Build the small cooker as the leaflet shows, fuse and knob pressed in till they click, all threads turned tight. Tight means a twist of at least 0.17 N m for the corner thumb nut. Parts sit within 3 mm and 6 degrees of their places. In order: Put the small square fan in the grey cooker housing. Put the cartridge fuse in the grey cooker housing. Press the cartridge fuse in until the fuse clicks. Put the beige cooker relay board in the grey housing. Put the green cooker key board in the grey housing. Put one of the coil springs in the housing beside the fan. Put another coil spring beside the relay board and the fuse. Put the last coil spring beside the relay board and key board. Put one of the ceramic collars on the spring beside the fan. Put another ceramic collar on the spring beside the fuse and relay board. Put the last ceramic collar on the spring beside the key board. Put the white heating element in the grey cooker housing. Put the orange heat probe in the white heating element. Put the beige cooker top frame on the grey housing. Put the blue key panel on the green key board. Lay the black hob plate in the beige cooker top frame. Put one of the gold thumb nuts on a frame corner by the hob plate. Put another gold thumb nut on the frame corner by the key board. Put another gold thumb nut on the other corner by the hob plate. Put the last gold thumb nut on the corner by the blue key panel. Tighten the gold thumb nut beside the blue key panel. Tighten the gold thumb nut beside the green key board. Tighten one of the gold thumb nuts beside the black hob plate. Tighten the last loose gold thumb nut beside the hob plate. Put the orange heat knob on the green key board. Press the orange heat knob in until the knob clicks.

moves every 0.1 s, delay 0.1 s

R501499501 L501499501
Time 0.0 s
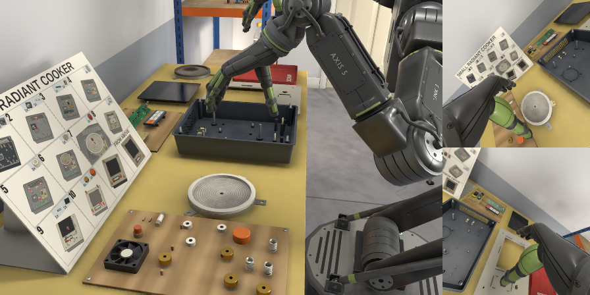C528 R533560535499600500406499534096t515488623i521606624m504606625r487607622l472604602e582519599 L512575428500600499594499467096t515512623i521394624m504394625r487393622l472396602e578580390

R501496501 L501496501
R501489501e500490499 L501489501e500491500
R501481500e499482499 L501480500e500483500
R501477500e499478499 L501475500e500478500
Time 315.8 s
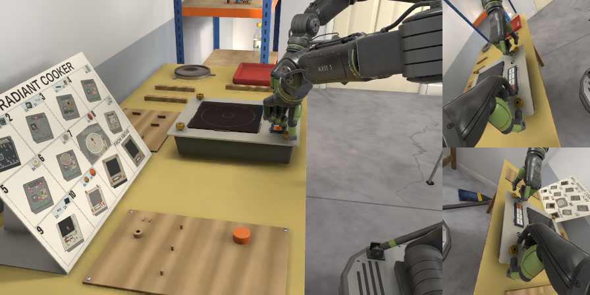C528 R550608517500600501450501413020t517522606i517572608m507544574r490540566l479539559e614538586 L541608464500600499519499402021t517478607i517428608m506457574r490460566l479461560e571531376

R501498498499473500500 L502499500500474500500e502508496
R501499498499473500500e487508488 L501499500500473500500e502521495
R501499498500468501500 L501500499500467500500
R501499499501461501500 L501499499500460500500
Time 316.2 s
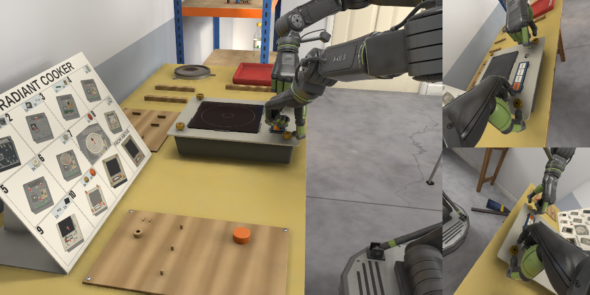C528 R551608516500600500489500401020t517522606i517572608m507544574r490540566l479539560e609543582 L541608464501600499555499416021t517478607i517428608m506457574r490460566l479461560e572533374

R501500499501455500500e472505468 L501500500500454501500
R502502499500450500500 L500502501500449501500
R502504499500446501500 L501503501500446501500
R502505499500445501500e472501454 L502504500499445500500
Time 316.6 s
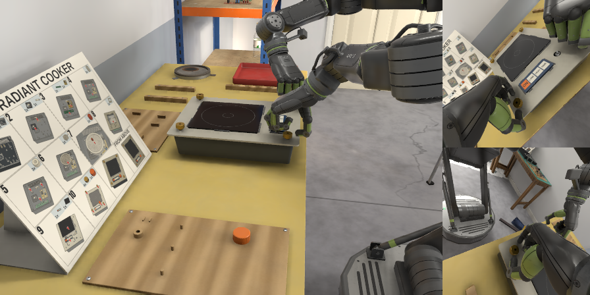C528 R551609516500600500551500414020t517522606i517572608m507544574r490540566l479539560e598545570 L541609463500600500595500468021t517478607i517428608m506457574r490460566l479461560e569541380

R502503499501456500500 L502503500499456501500
R502501500501476500500 L502501500499476501500
R502500501
hold
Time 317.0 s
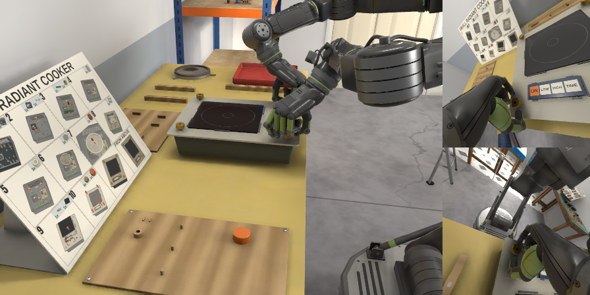C528 R551610515500600499591500459020t517522606i517572608m507544574r490540566l479539560e590546556 L541610463499600500596500528021t517478607i517428608m506457574r490460566l479461560e565548395

hold
Rt500505500i500495500 Lt500495500i500505500
hold
Ri500495500 Li500505500
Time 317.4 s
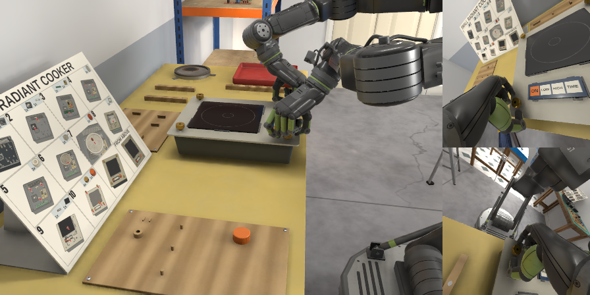C528 R551610515500600500591500460019t517523606i517571608m507544574r490540566l479539560e590546556 L542610463500600500596500528019t517477607i517429608m506457574r490460566l479461560e564548395

Ri501495500 Li501505500
Ri501495500 Li501505500
Rt501502500i501495500 Lt501499499i501505500
Rt501503500i500500499 Lt501497499i500505500
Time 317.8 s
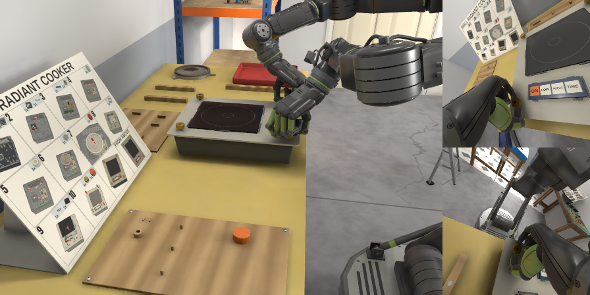C528 R551610515500600500591500460012t517527606i518564608m507544574r490540566l479539560e590546556 L542610463500600500596500528012t517473607i518436608m506457574r490460566l479461560e564548395

Rt501504500i500501499 Lt501496500i499500500
Rt500504500 Li500499500
R501499500t500499500i500499500 Lt500500499i501502499
Rt500501499i500496499m500500499r500500499l500500499 Lt500498499i501506498m500500498r500500498l500500498
Rt500503498i501493498m500500497r500500497l500500497 Lt500496498i501508497m500500497r500500497l501500497
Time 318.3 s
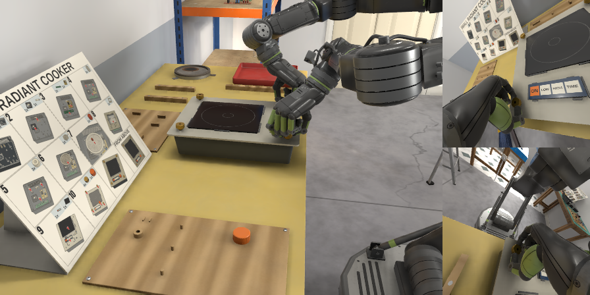C528 R551610515500600500591500459009t518530606i518564608m507544574r490540566l479539560e590546556 L542610463500600500596500528009t517470606i518437608m506457574r490460566l479461560e564548395

R501499500500504500500t500505498 L501499500500504500500m500500497
R501499500500511500500t500506498i501494498m500500497r500500497 L501499501500511500500t501494498i501507497m500500497r500500497l501499497
R501499500500520500500i501494498m500500497r500500497l501501498 L501499501500520500500m500500497r500500497
R500499500500528500500t501506498m500500497l501501498e511500521 L501500501500529499500m500500497l500500498e508492476
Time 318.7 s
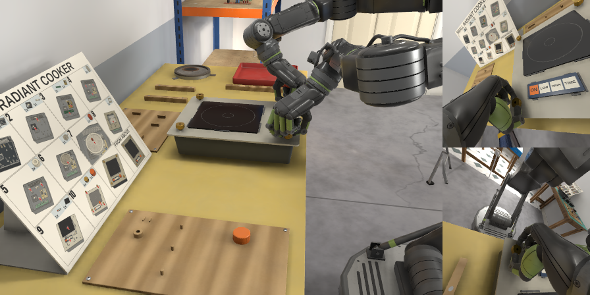C528 R551611515500600500586501450007t517531606i518562607m507544570r490540563l479539557e591546557 L541610463500600500598500518007t518470606i518438608m506456570r490460562l479460556e565547393

R500499501500534500500m500500497r500500497l501501498 L501500501500534499500i501508497m500500497r500500497l500500498
R500499501500536500500m500500497r500500497l500500498 L501500501501536500500e511489472
R500499501500537500500 L501500501501537500500m500500497r500499497l500499498
R500499501499537500500m500500497r500501497l500500498 L501499501500537500500
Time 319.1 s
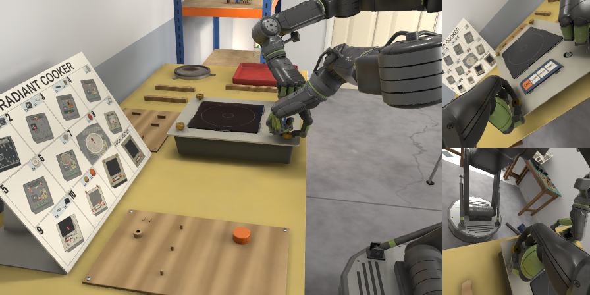C528 R551611515500600501551501414007t517531606i518562608m507544566r490540559l479540554e597546568 L541610464500600500595500467007t518469606i518438608m506456567r491460559l479460554e569543382

R500499501499536500500e521495526 L501500501500536499500m500500497l500499498
R501499501500536500500 L501500501500536499500t499495498r499499498
R501499501500535500500i501494497m500501498r499501499l500501499 L501499500501535500500e502483495
R501499501500531500500e510495511 L501499500501531500500m500499499l500499499e499478502
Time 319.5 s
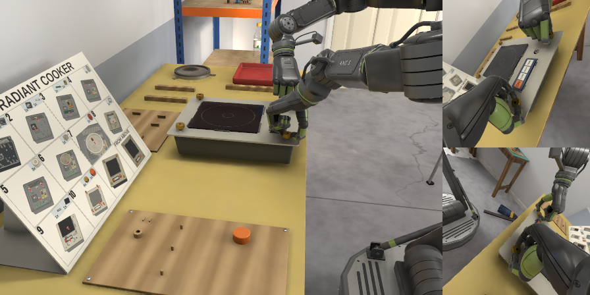C528 R551611516500600501500501400007t517531606i518562608m507544564r490541557l479540552e606544579 L541610464501600499564499423007t518469606i518438608m506456564r490459557l478459552e572538374

R501499501500528500500 L500499500500528500500
R501499502500527501500r500502499l500501499 L500499500500527501500m500499499r500498499
R501499502500527500500e507484507 L500499500500527501500e499513502
R501499501500527500500 L500499500500527500500e500526500
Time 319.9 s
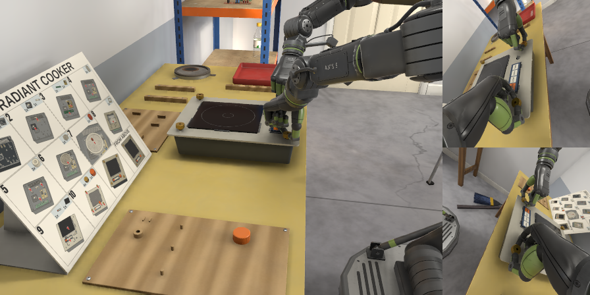C528 R551611516499600501459501409007t517531606i518562608m507545563r490543556l478542551e612541585 L541610464500600500527500404008t518469606i518438609m506455563r490458556l478458551e572532375

R501500501500528500500e503487503 L500499500500528500500
R502500501500529499500e505502504 L500499500500529500500e498512505
R502500501500531499500e507517504 L501499500500532500500e497505507
R502500501500534499500 L501499501500535500500e491515521
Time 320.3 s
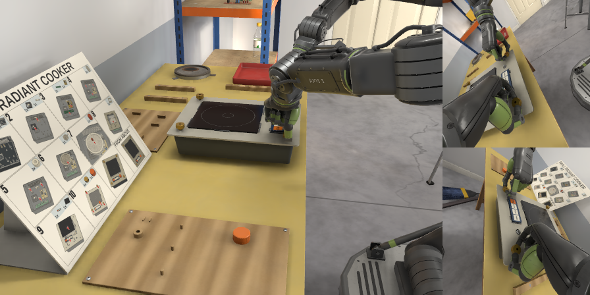C528 R551610516500600501425501433007t517531606i518563608m507545563r490543556l478542551e615536587 L541610464500600500486500401008t518469606i518438609m506455563r490457556l478458551e571540377

R502500501501537500500e499519498 L501499501499537500500
R502500501501537500500 L501499500499537500500
R502500501500537500500 L501499500499537500500
R501500501501537500500 L501499500500537500500
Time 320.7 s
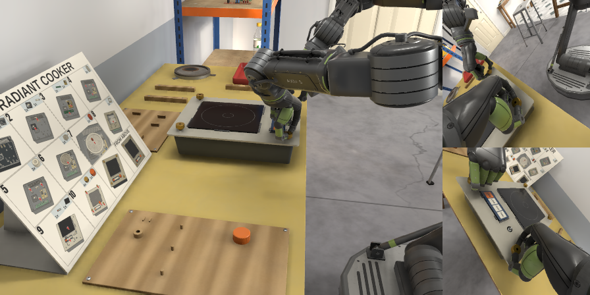C528 R551610517500600500402500480007t517531606i518563608m507545563r490543556l478542551e615544586 L541610464500600500438501422008t518469606i518438609m506455563r490457556l478458551e566545388

R501500500501538500500e479510480 L501499499500537500500e489501538
R502500500501537500500 L501499499499537500500
R502500500501537500500e478508476 L501499499499537500500e492495538
R502500500500537500500e477505473 L500499499499537500500
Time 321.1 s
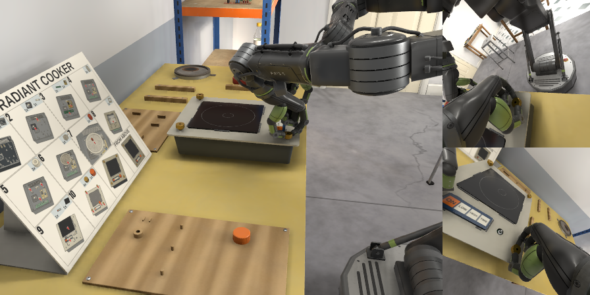C528 R552610517500600501406500534007t518531606i518562607m507545563r490543556l478542551e607549579 L542610465501600501406501465008t518469606i518438609m506455563r490457556l478458551e563546402

R501500501500529500500 L500498499499529501500
R501500501501514500500 L500498499499515501500
hold
hold
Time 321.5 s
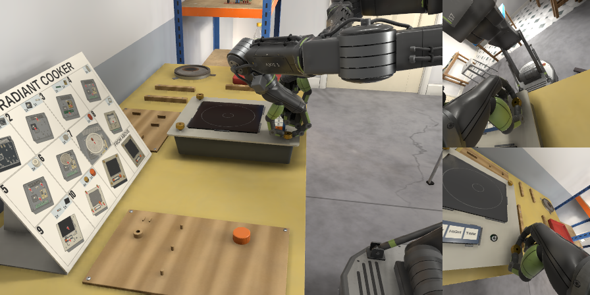C528 R552610517500600501422499563007t518531606i518562607m507545563r490543556l478542551e600551570 L542610465501600501400501498008t518469606i518438609m506455563r490457556l478458551e561545412

Rt501504498i500495498 Lt499497498i501506497
R500500501500498499500t500501499i500498499 L500498499499498500500t500499499i501502499
R500498501500491499500t500499500i500501500 L499497499499491500500t500501500i500499500
R500497501499482500500t499496500i500503500 L500496499499482501500t500504501i500497500
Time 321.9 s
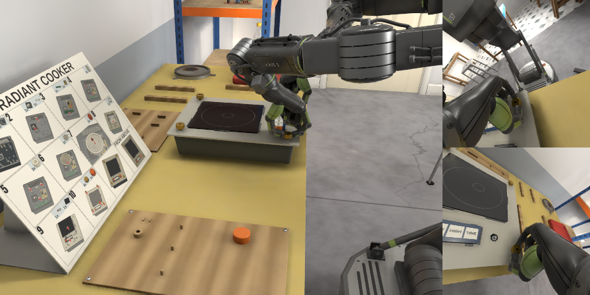C528 R552610517500600501421499561008t518531606i518562607m507545563r490543556l478542551e600551570 L542610465502600500400502496008t518469606i518437609m506455563r490457556l478458551e561545413

R500496501499467500500t499494501i500505500e519487525 L500495499499467501500t499506500i499496499e503497470
R499495501499452500500t498491501i499509500m500499505r500498504l500498503e528482533 L500495500499453501500t499508501i499491498m500501505r500502504l500502504e506496458
R500494500499445500500t499494500i499507500m500499506r500499503l500499503e531482533 L500495499500447501500t499506500i499491498m500501506l500501503e510496451
R501495499499445500500t500497499i499504500m500500506r500498507l501498506e527482525 L501496498500446501500t499503500i499495499m500500507r500502507l501502506e513496450
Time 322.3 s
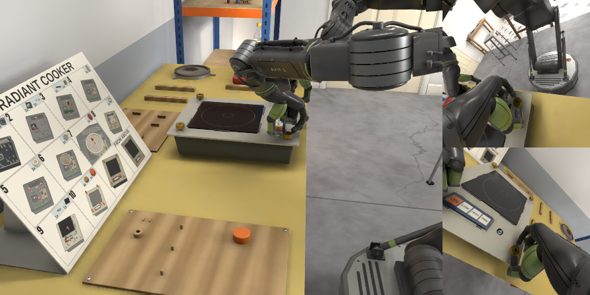C528 R551609517501600501401501512019t517523607i517570608m507544565r490542558l478541552e607546580 L541609465500600499417499445018t517476607i517430608m506456565r490458558l478459553e563544401

R500496499499453501500t500500499m500500506r500500504l500499502e518480516 L501497498501453500500i500499500m500500506r500500504l501500503e513493459
R499496499498460501500t500501500m500500505r500500504l501498503e509481508 L501498499501461500500i500502500m500500505r500500502l500500503
R499497499498464501500m500499504r500500502l501499503e503484503 L501499499500466501500r500500502l500500502
R499498500499468501500r500500502 L501498500500468501500i500501500m500500502r500500502
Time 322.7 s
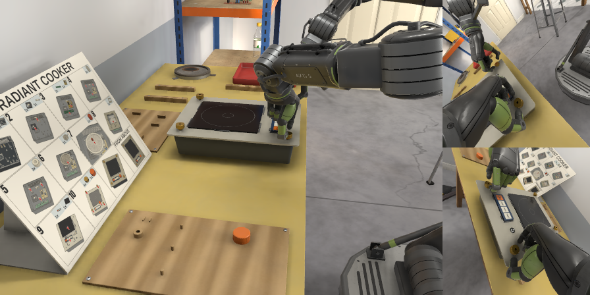C528 R551609517501600501415501448021t517522606i517572608m507544572r490541563l478539556e615538587 L541608464500600498468499405021t516478607i517428607m506456573r490459562l478460557e568540383

R499499500499470501500r500500502 L501499499501469501500
R499498499499470501500m500500501r500499501l500500501 L501499499501470501500r500500502l501500501
R500498498500470501500r500499501e496519497 L501499499501470500500e502476498
R501498498500471500500r500499501 L501499500501472500500e501478501
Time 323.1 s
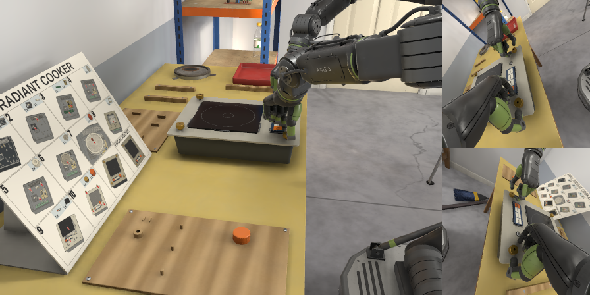C528 R550608517500600501446500416020t517522607i517572607m507543574r490541565l479539559e614536586 L541608464499600498514499401021t516478607i517428607m506456574r490459565l479460559e571534376

R502499499500473500500 L502499500500473500500r500501501l500501501e502495497
R501498498499473501500 L503499500500473499500e502512495
R501499498500472500500 L501499499500472500500
R501499498500467500500 L501500499500468500500
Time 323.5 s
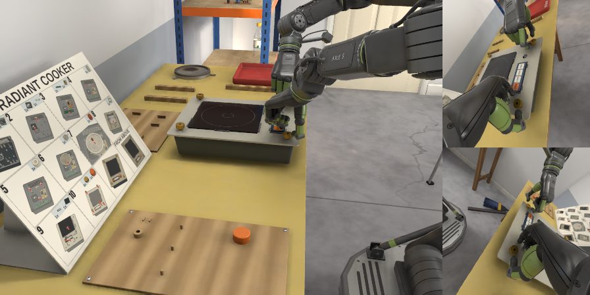C528 R551608516499600500484500401020t517522607i517572608m507543574r490540566l479539559e611542584 L541608464501600499551498414021t516478607i517428607m506456574r490460566l479461560e572531375

R501499499500462501500 L501499500500462501500
R502500499500458501500 L501500500501457501500
R502502499501452500500e469502462 L500501500501451501500
R502504499501447500500 L501504500500447501500
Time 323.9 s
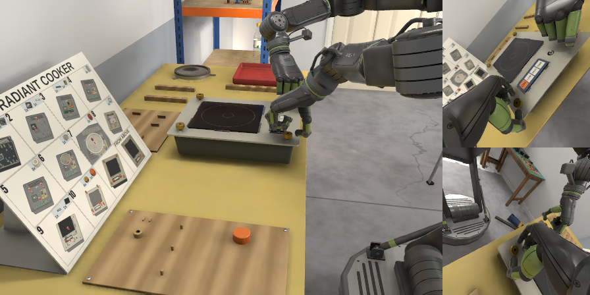C528 R551609516499600500541500409020t517522607i517572607m507543574r490540566l479539559e602547574 L541608463500600500590500457021t516478607i517428607m506456574r490460566l478461560e571538377

R502504499501445501500 L502504500500445501500e483517546
R502503499501454501500 L502503500500453500500e487513542
R502501500501474500500 L502501501499474500500
R502500501
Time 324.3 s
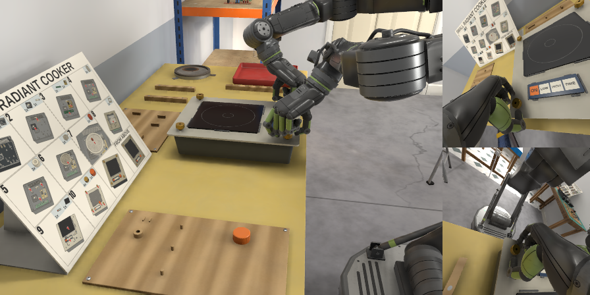C528 R551610515499600499590500457020t517522607i517572607m507543574r490540566l479539559e591547557 L541610464500600501597500526021t516478607i517428607m506456574r490460566l478461560e565545393

hold
hold
Rt501505500i501495500 L500499500500500500500t501495500i501505500
hold
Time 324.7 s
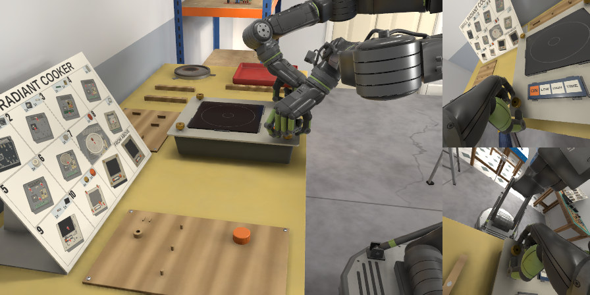C528 R551610515500600500591500459020t517523607i517572608m507543574r490540566l479539559e590547556 L542610464500600500596500528020t516478607i517428607m506456574r490460566l479461560e564546396

Ri500495500 Li501505500
Ri500495500 Li500505500
Rt500501500i500495500 Lt500499500i500505501
Rt500501500i501495500 Lt500498500i500505501
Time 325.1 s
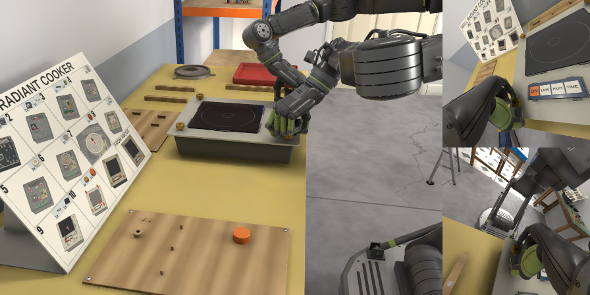C528 R551610515500600500591500459011t518528607i517565608m507543574r490540566l479539559e590547555 L542610464500600500596500528012t517473607i518435608m506456574r490460566l478461560e564546396

Rt500503500i500499500 Lt500497500i500505500
Rt500504500i500501500 Lt500496499i500500499
Rt500500499i500499499 Lt500500499i500502498
Rt500501498i501496498m500500499r500500499 Lt501498499i501504498m500500499r500500499l500500499
Rt500503498i501493498m500500497r500500497l500501498 Lt501496498i501507497m500500497r500500497l501500497
Rt500505498i501493497l501500497
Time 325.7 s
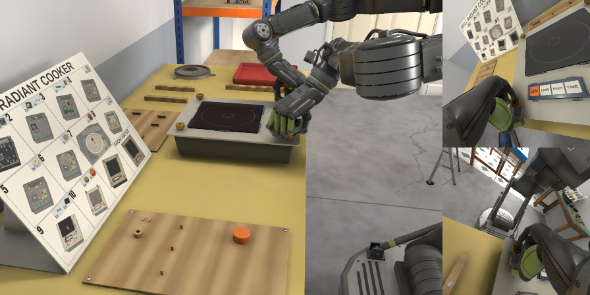C528 R551610515500600500591500459009t517529606i518563608m507543574r490540566l479539559e590547556 L541610464500600500596500528009t517471606i518438608m506456574r490460566l478461559e564546396

R501499500500503500500m500500497r500500497l501501497 L501499500500503500500i501506498m500500497r500500497l501499497
R500499500500510500500t500505498i501493497m500500497r500500497l501501497 L501499500500510500500t500499499i501504499m500500497r500500497l501499497
R500499501500519500500t501505498m500500497r500500497 L501499500500519500500m500500497r500500497
R500499501500528501500m500500497r500500497l500500498e511500521 L501500500500528500500m500500497l500499498e506492477
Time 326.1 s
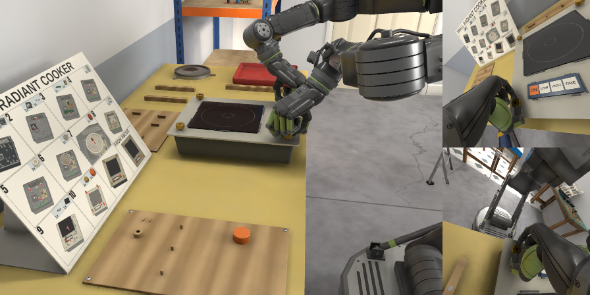C528 R551610515500600501587500450007t517530606i518562607m507543570r490540561l479540555e591547557 L541610463500600500598500518008t518470606i518438608m507456569r490460562l479460555e564545394

R500499501499534500500m500500497r500500497l500500498 L500500500500534500500r500499498
R500499501499536500500 L500499500500536500500i500504498
R500499501500537500500m500500497r500501498l500501498e520500528 L501499500500536500500t499498499i500505498m500500499e510490473
R500499501500537500500 L501499500500537500500t499497499i501505498m500500498r500499499l500500499
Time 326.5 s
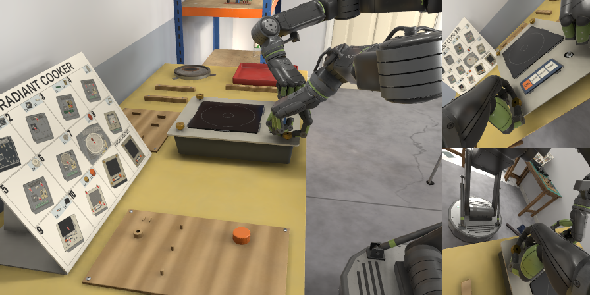C528 R551611515500600500553501415007t517531606i518562608m507543566r490540558l479540553e597548567 L541610464500600499595500469008t518470606i518438608m507456567r490459560l479459554e568542383

R500499501499536500500 L501499500500537499500i501506497m500500497r500499498l500499498
R501500501499536500500m500501498r499501499l500501499e521495524 L501499500500536499500t499496499i501507497
R501499501500535500500 L501499500500535500500t499496498i501508496m500499498r499499498l500499498
R501499501500531500500e509495511 L500499500500531500500e499477503
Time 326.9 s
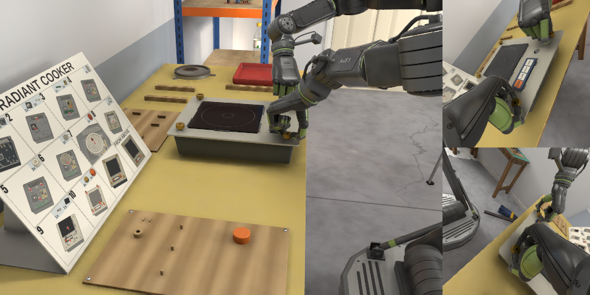C528 R551611516500600500501500400007t517531606i518562608m507544564r490541557l478541552e606546579 L541610464500600499565499424007t518469606i518438608m507456564r490458558l478459552e572536375

R501500501500528500500m500501499r500501499 L500499500500527500500m500499499r499499498
R501500501500526501500 L499499499500525500500r500499499
R501500501500526500500e508486508 L499499500500526500500t499497498i501507497m500500499e498507502
R501500501500526500500 L499499500499526500500t499496498e499523499
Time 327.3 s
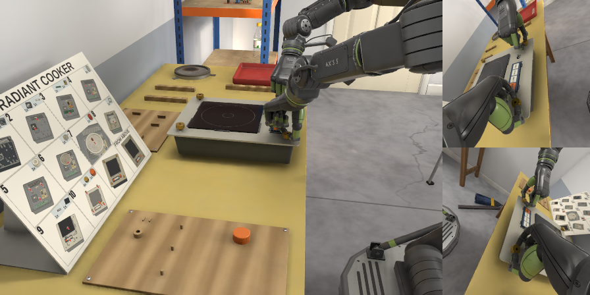C528 R550611516499600501461500408008t518531606i518562607m507545562r490542556l478542551e613543585 L541610464500600499530499405008t519469606i518438608m507455563r490457556l478458551e571529377

R502500501500527500500 L500499500499528500500i502508496
R502500501500529499500e505496504 L500499500500530500500e498514504
R502501501500531499500 L500499500500531500500e494517513
R503501500500533499500 L501499500499533499500
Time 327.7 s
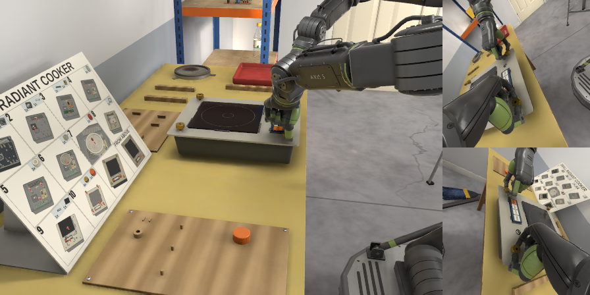C528 R551611517500600500427500432007t518531606i518562607m507545562r490542556l478542551e615537587 L541610464499600499488499401008t519469606i519438608m507455563r490457556l478458551e570537378

R502501500500535499500 L501499500499535499500
R502501500500536500500 L501499499499537499500
R502500500501537500500 L501499499499537500500e487505534
R502501500501537500500 L501499499499537500500
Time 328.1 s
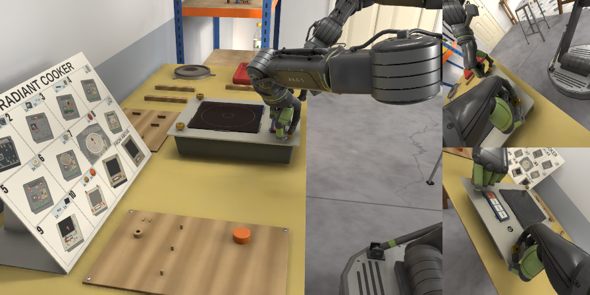C528 R551610517499600500403499476007t517531606i518562607m507545562r490542556l478542551e615542587 L541610464500600499441499420008t519469606i519438608m507455563r490457556l478458551e567544387

R502501500501537500500 L500498499499537500500
R501501500500537499500 L500498499498537499500
R501501500500537499500e477510475 L500499498498537499500e493498540
R501501500501538499500 L501499498498537500500
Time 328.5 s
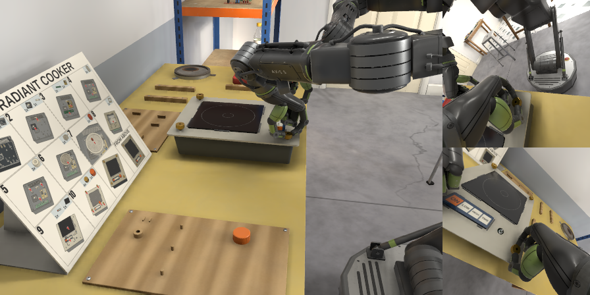C528 R552610517499600499404500529008t518531606i518562607m507545562r490542556l478542551e608548580 L541610465500600499408499462007t518469606i519438609m507455563r490457556l478458551e563545401

R501500500501533499500 L500498498498533500500e498493530
R501500500501519499500 L500498498498520500500
R500500500501507499500
hold
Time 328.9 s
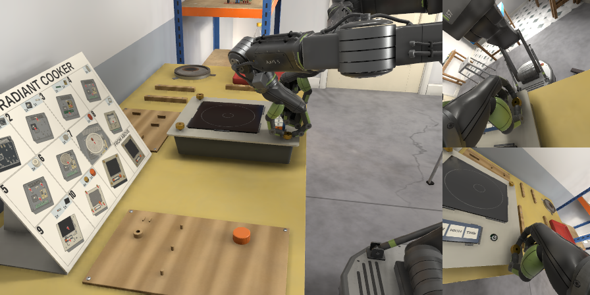C528 R552610517499600500421499562008t517531606i518562607m507545562r490542556l478542551e601551571 L542610465499600498400499499007t518469606i518438609m507455563r490457556l478458551e561543413

hold
Rt501503499i501496498 Lt499498499i500506497
R500500501501499500500t500501500i500499500 L500498498500498500500t500499500i500501500
R500499501501492500500t500498500i500501500 L500497499500491500500t500502500i500498500
R500498501500483499500t500496501i500504500 L500496499500482500500t500504501i500497500
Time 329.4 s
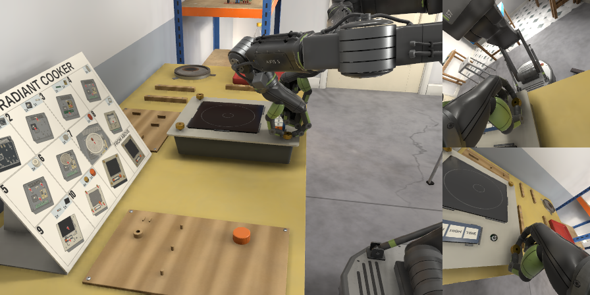C528 R552610517499600500421499561008t517531606i518562608m507545562r490542556l478542551e601551571 L541610464499600498400499496008t517469607i518437609m507455563r490457556l478458551e561543413

R499496501500467499500t499494500i499507499m500500501r500500501l500500501 L500496499500467501500t500507501i500493499m500500501r500500501l500500501e503498470
R499495500500453499500t499491500i499509500m500499505r500500503l501498503e526483531 L500495499501453501500t499507500i499491498m500501505r500501502l501502503e505496457
R500495500500446500500i499506500m500498507r500499503l501497504e529481531 L500495499501446501500m500501506r500502506l501503504e510496450
R501495499500446500500t500498500m500498507r500498507l501497504e526480525 L501495499501446501500i499498499m500500506r500501504l500501503e513495450
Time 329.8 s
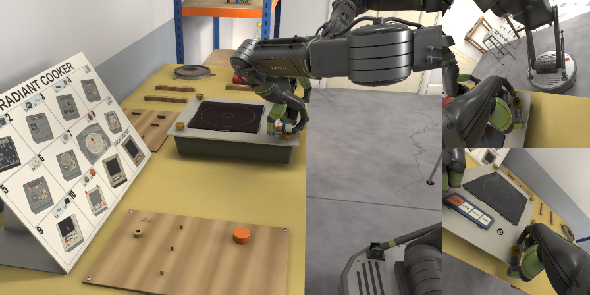C528 R551609517500600501401500511020t517522607i517570607m507545565r490542558l479541553e608547580 L541609464499600498417498445019t517476607i518429608m507456565r490458558l478459553e562542401

R500496499500453500500m499500506l500499505e516479515 L501497499502453500500m500500506l501502503e514494458
R499497499499461500500m499500505r500500504l500501503e508480508 L500498499502461500500m500500505r500500502l500500504
R499498500499466500500r500500502l500501503 L500499499501465501500m500501504
R499498500499468500500m500500502r500500502 L501499499501467501500r500500502l500499503e508486481
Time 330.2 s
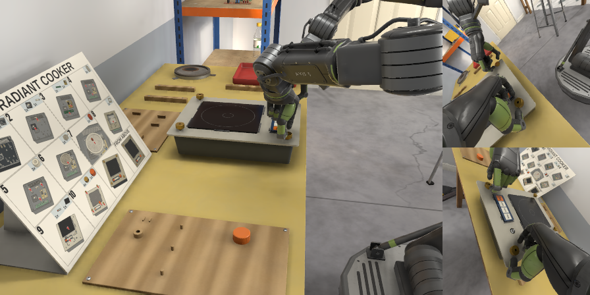C528 R551609516500600501415501448020t517522607i517572607m506543573r490541564l479539558e615538587 L540608464500600498468498405021t517478606i517428607m507456573r490459562l479461557e568539383

R499498500499469501500 L501499499501469501500r500500502
R500499499500469501500 L501499499501470500500r500500502e504476494
R501499499500470501500 L501499499501470500500
R501498498500472500500e493512494 L501498500500472500500r500501501
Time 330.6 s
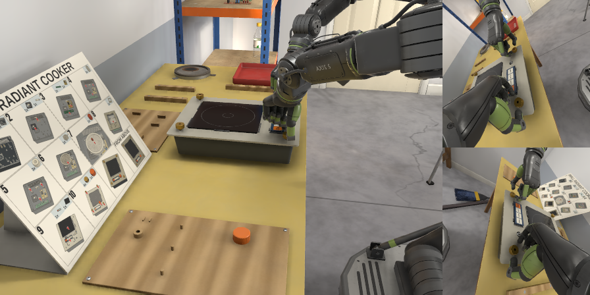C528 R551608516500600501447501415020t517522607i517572607m506544574r490540566l479539559e614536586 L540608464500600499514499401020t517478606i517428607m507457574r490459565l478460559e571531377

R501499498500474500500 L503499500500475500500r500501501e501491501
R501498498499474500500e489510490 L502499500501475500500e503512493
R501499499499474500500 L502500499501474500500r500500501e503524490
R501498498500467501500 L501499500500468500500e501535493
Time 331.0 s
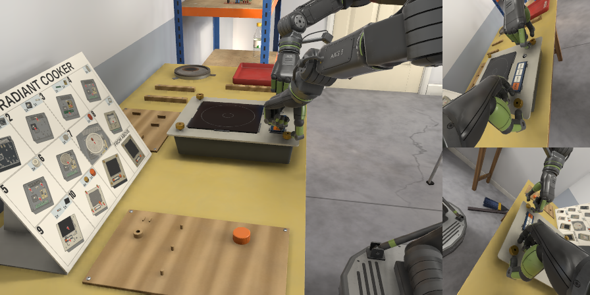C528 R551608516500600500483500401020t517522607i517572607m506544574r490540566l479539559e610541583 L541608464500600499550499414020t517477606i517428607m507457574r490460566l479460559e572527376

R501500498501459501500 L501500500500459500500
R501501498501452500500 L500501499500451501500e493534514
R502502499500448500500 L500501500500447501500
R503504499500446500500e470502456 L501504500500446501500e484521539
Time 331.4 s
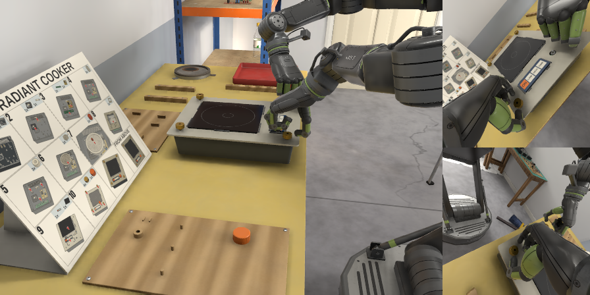C528 R551609515500600500545500410020t517522607i517572607m506544574r490540566l479539559e601545573 L541609463500600499592499460020t517477606i517428607m507457574r490460566l479460559e571541377

R503505499501445501500e473499454 L502504501500445501500e482513548
R502502500501457501500e481498464 L503503501500457501500e487508539
R501501501501479500500 L502501501499479500500
R501499501 L501499500499494500500
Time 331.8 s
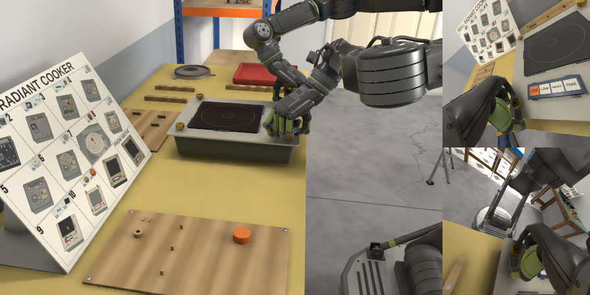C528 R551610515500600499591500458020t517522607i517572607m506544574r490540566l479539559e590545557 L541610463500600501596500526020t517477606i517428607m507457574r490460566l479460559e565548393

L501499500
hold
Rt500505500i500495501 Lt501495500i501505500
hold
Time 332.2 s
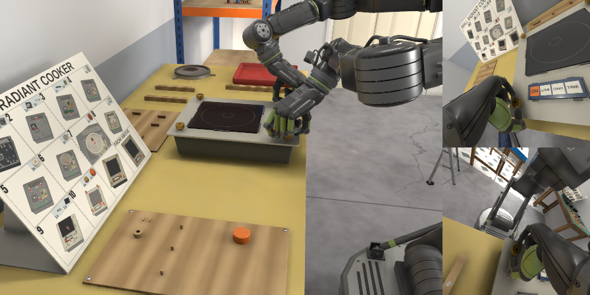C528 R551610515500600500591500459020t517522607i517572607m506544574r490540566l479539559e590545555 L541610463500600500596500528020t517477606i517428607m507457574r490460566l479460559e565548395

Ri501495500
Ri501494500 Li500505501
Ri501494500 Lt500499500
Rt501502500 Lt499503500i500505500
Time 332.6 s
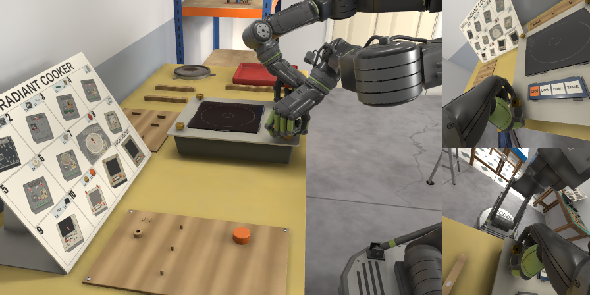C528 R551610515500600500591500459012t517527607i518565608m506543574r490540566l479539559e590545555 L541610463500600500596500528012t517472606i518435608m507457574r490460566l479460559e565548395

Rt501503500i500499500 Li501506500
Rt501504500i500500499 Li501503500
Rt500500499i500497498 Lt500497499i500502498r500500499
Rt500501498i501494497m500500498r500500499l500500499 Lt501494498i501503497m500500498r500500497l500500498
